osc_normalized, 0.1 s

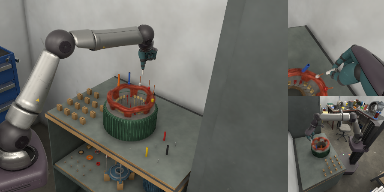R 675 208 291, 2 3 -100, 64 77 4, 0, tips 15 38 124, 16 57 125, 7 45 65, -10 42 58, -22 41 53. Base. Camera 18 -918 951, 43 72 -54, 88 -47 7

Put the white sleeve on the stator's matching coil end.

[-0.015, 0.001, -0.007, 0.000, 0.000, 0.000, 1.00, 0.000, 0.000, 0.000, 0.000, 0.000, 0.000, 0.000, 0.000, 0.000, 0.000, 0.000, 0.000, 0.000, 0.000, 0.000, 0.000, 0.000, 0.000]
